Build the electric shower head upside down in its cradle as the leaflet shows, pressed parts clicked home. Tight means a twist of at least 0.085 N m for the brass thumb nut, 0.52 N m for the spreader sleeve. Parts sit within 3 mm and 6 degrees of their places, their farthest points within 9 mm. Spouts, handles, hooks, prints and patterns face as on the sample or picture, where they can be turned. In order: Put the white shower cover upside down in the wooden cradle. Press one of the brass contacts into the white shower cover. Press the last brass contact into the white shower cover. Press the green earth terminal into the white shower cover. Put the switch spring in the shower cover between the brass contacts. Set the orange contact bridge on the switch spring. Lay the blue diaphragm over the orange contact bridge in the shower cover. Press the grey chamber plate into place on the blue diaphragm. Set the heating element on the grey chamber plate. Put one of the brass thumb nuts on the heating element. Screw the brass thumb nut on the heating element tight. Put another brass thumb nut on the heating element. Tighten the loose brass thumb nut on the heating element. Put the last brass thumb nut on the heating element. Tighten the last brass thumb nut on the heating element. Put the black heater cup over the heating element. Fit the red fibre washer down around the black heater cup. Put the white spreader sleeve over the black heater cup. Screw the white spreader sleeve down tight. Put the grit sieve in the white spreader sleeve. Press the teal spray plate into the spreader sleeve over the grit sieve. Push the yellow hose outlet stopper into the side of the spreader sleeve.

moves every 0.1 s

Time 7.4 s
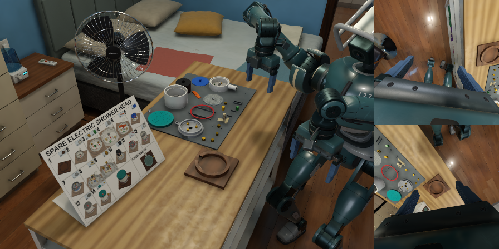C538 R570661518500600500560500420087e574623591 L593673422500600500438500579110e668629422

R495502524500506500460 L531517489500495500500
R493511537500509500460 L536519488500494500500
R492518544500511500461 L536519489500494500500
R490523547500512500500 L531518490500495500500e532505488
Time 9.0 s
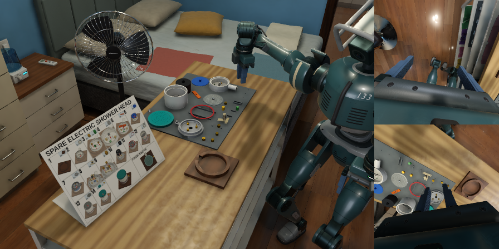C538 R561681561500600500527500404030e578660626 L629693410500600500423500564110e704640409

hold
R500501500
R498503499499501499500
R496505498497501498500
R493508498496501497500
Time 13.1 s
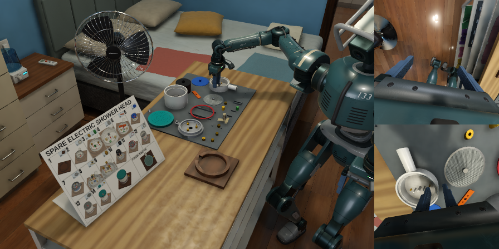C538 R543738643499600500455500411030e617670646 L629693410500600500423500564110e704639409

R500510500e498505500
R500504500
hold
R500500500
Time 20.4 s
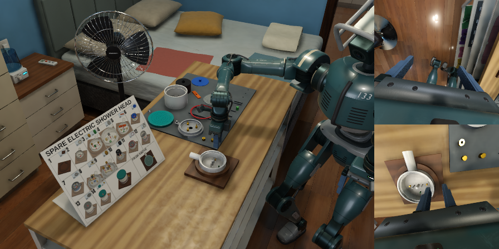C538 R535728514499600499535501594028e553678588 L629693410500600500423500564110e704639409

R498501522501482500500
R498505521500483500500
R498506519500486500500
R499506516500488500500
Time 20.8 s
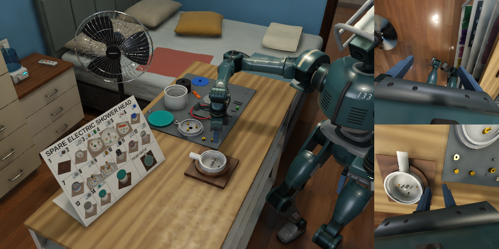C538 R534730524499600500510500599028e556678595 L629693410500600500423500564110e704639409

R499507514500489500500
R499508517500487500500
R498510521501484500500
R498512522501483500500
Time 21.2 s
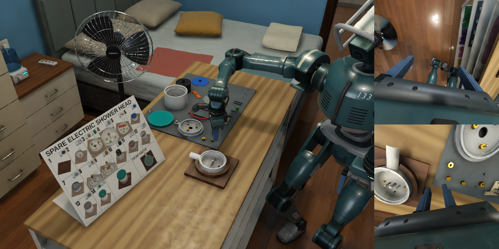C538 R534734532499600500489500599028e558679602 L629693410500600500423500564110e704639409

R498514521500484500500
R499514519500486500500
R499512514500489500500
R499510508500493500500
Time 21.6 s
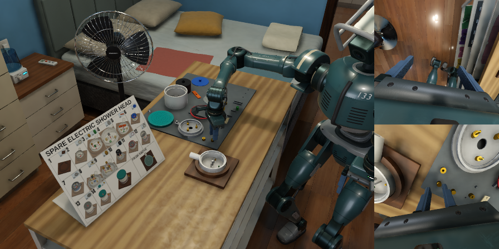C538 R533739539499600500470500596028e562679608 L629693410500600500423500564110e704639409

R500509504500497500500
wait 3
R500500500
hold
hold
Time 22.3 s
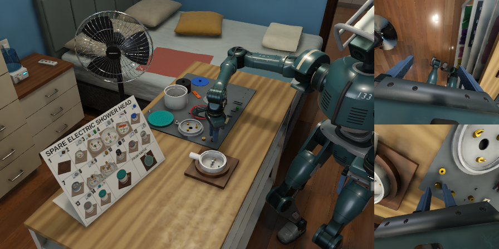C538 R533741539499600500469500595028e562680608 L629693410500600500423500564110e704639409

R498505501
R498509502500500499500
R499511502
R500509501
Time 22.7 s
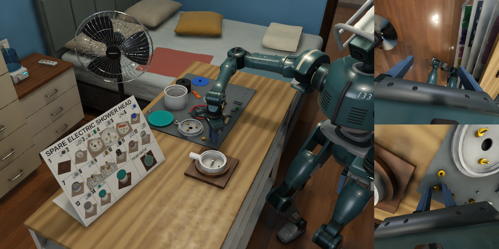C538 R533744540500600500469500595028e562680608 L629693410500600500423500564110e704639409

R500506500
hold
hold
R500499500500500500472
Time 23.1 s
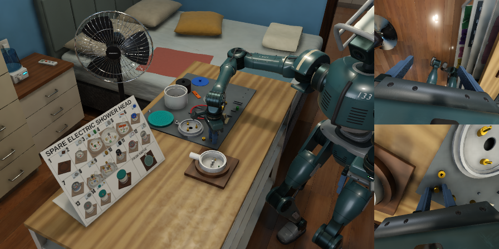C538 R533745540500600500469500595028e562681608 L629693410500600500423500564110e704639409

hold
hold
hold
hold
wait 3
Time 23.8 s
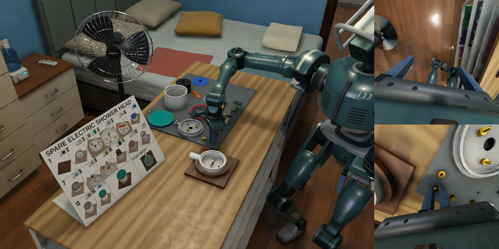C538 R533745540500600500469500595012e562681608 L629693410500600500423500564110e704639409

R500495500
R500488499
R499479495500497500500
R498473489500494500500
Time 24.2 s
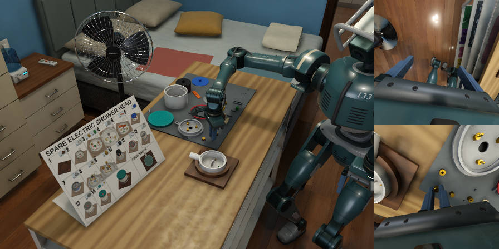C538 R532739539500600500466500594012e562680608 L629693410500600500423500564110e704639409

R497474478500490500500e490493483
R496479469500486500500
R496486465501484500500
R496491466500484500500
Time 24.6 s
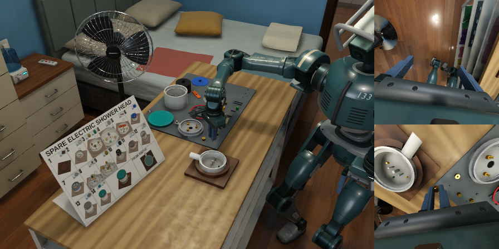C538 R531731526500600501448499586012e557678598 L629693410500600500423500564110e704639409

R497494470500485500500
R497496474500487500500
R497498478500489500500
R497498480499490500500
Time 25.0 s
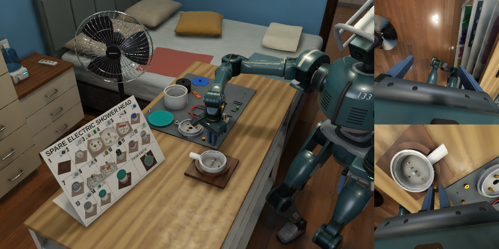C538 R530729515500600501433500574012e553678587 L629693410500600500423500564110e704639409

R497498476499489500500
R496498470500486500500
R496499466500484500500
R496500467500484501500
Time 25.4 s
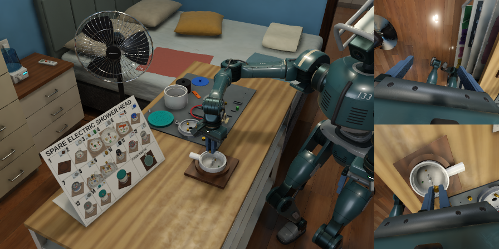C538 R528729502501600501419500559012e551678575 L629693410500600500423500564110e704639409

R497502471499486501500
R497504476499488500500
R498509484500492500500
R499513490500495500500
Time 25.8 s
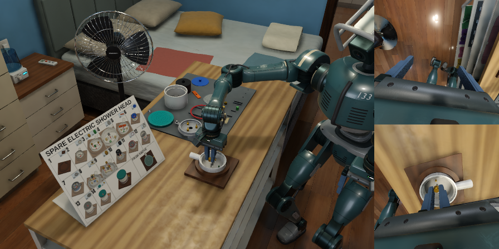C538 R527731493500600501411500546012e551679565 L629693410500600500423500564110e704639409

R500513496
R500510499
R500505500
R500502500
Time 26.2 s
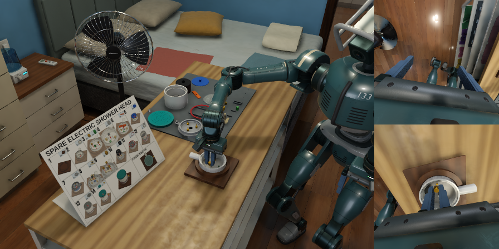C538 R527735493500600500411500545012e552681563 L629693410500600500423500564110e704639409

hold
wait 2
R500503501
R499507501
R499511501
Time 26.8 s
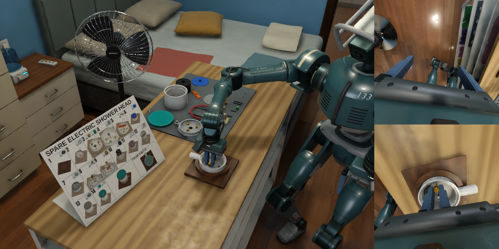C538 R527737493500600500411500545012e552681564 L629693410500600500423500564110e704639409

R500512500
R501511500
R500509500
R500507500
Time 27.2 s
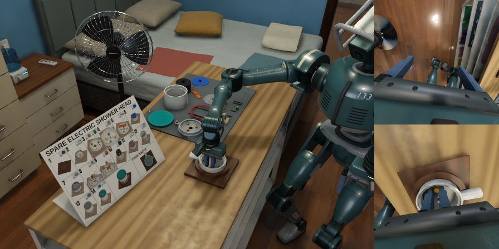C538 R527741493500600500411500545012e552683564 L629693410500600500423500564110e704639409

R500506500
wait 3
R500506500
R500508500
R500512501
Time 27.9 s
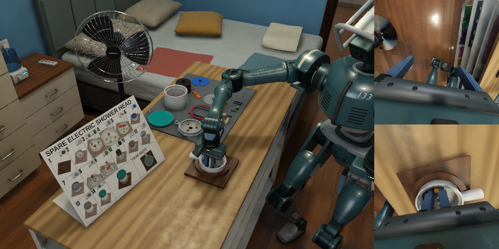C538 R527742493500600500411500545012e552684563 L629693410500600500423500564110e704639409

R500516501
R500517500
R500519500
hold
